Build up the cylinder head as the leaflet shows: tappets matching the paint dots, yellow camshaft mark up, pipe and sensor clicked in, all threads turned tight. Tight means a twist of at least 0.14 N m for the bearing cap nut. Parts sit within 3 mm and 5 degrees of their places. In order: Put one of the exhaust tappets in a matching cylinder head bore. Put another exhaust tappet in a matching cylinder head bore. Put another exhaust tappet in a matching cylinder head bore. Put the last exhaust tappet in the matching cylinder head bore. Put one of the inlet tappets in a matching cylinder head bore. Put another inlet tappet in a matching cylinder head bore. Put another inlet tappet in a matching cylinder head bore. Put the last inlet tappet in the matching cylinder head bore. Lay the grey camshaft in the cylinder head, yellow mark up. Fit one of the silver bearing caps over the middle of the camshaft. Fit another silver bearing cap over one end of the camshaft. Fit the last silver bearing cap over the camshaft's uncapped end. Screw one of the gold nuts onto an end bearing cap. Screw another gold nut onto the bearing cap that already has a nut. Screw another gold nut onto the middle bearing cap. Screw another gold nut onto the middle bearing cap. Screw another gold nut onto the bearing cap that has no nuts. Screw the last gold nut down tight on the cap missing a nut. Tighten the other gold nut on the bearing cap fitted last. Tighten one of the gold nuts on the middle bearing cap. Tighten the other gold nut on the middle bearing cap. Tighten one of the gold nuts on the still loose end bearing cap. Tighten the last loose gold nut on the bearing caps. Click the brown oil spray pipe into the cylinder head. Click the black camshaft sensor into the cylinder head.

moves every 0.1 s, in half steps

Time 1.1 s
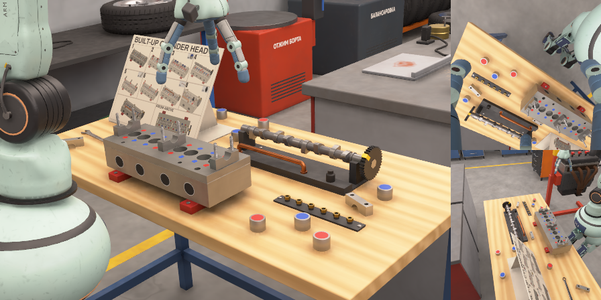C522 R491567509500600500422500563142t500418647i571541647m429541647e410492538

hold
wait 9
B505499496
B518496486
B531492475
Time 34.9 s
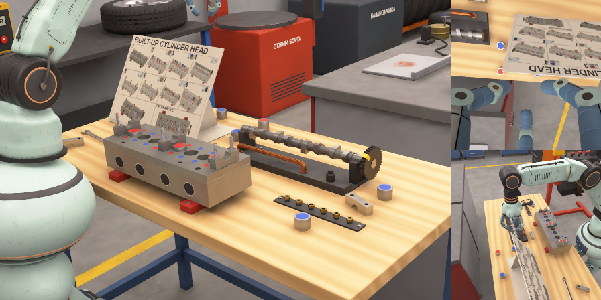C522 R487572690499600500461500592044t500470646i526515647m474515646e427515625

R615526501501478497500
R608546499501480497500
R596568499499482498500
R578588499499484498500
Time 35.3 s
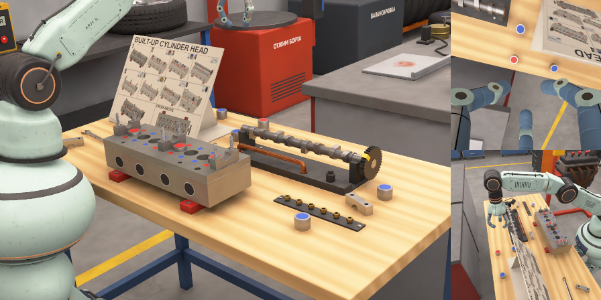C522 R509584690499600500448500585044t500470646i526515647m474515646e445537633

R560600502502488499500
R546606503502492499500
R537612502499494498500
R528612501499494498500
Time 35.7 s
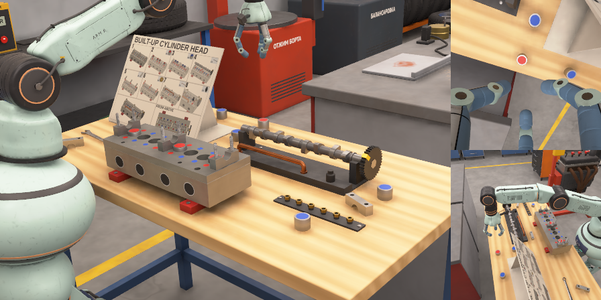C522 R519608690500600500442500582044t500470646i526515647m474515646e452550634

R522616501
R515614501
R510614503502498499500
R505606502
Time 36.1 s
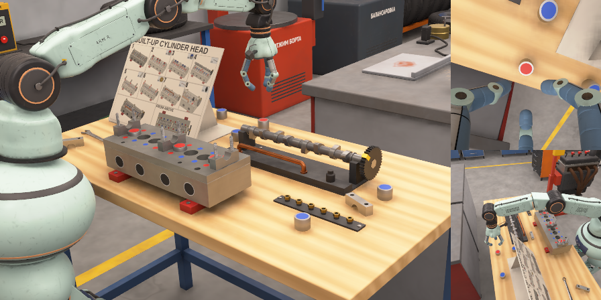C522 R521633690499600500441499580044t500470646i526515647m474515646e454557635

R503596501
R503572501
R500548500
R500526500
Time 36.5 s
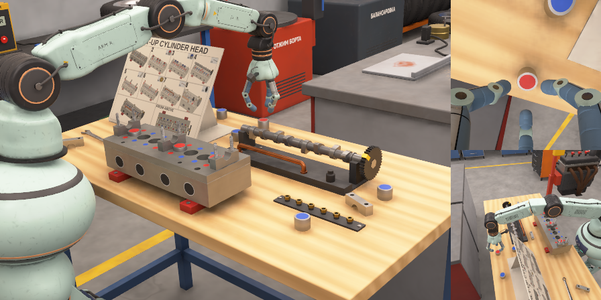C522 R521647690500600500441499580044t500470646i526515647m474515646e456564636

hold
hold
hold
R497518499
R494538500497500499500
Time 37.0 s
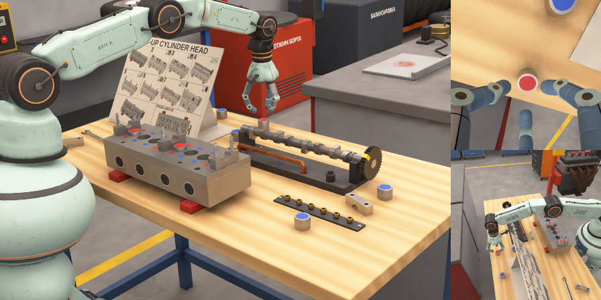C522 R521649690500600501441499580044t500470646i526515647m474515646e456564636

R496542499
R498536501
R500522500
hold
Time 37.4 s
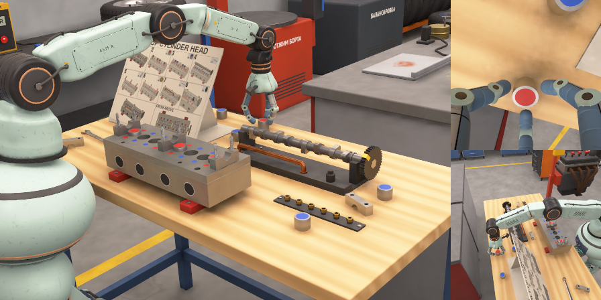C522 R521657690500600499441501580044t500470646i526515647m474515646e456568637

hold
Rt500504500i496497500m504498500
hold
Rt500504500i496497500
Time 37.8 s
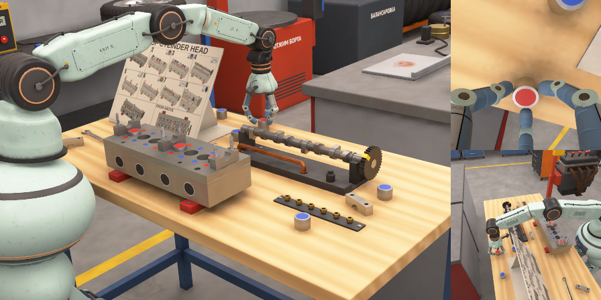C522 R521657690500600499441501580037t500474646i523513647m477513646e456568637

Rt500504500i495497500m504498500
Rt500504500i495498500m504498500
Rt500499500i499500499m504498500
Rt500501500i497498499m501499500
Rt500511496i485491493m512492494
